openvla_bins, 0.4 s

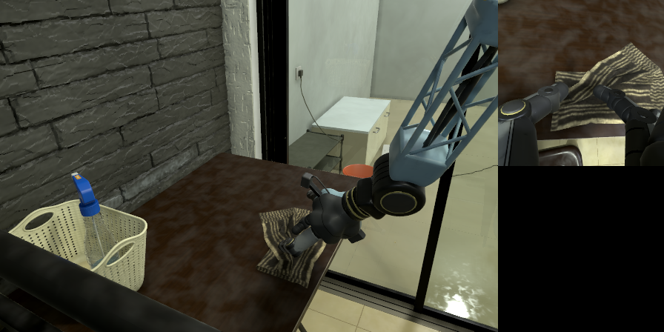R 99 156 793, -54 46 71, 53 -46 71, 36, tips 0 -31 176, 30 125 157, 0 29 178, -30 115 165. Camera 1299, -5 -90 -43

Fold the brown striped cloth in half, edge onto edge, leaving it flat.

120 112 148 116 114 100 61 128 128 128 128 128 128 128 128 128 128 129 128
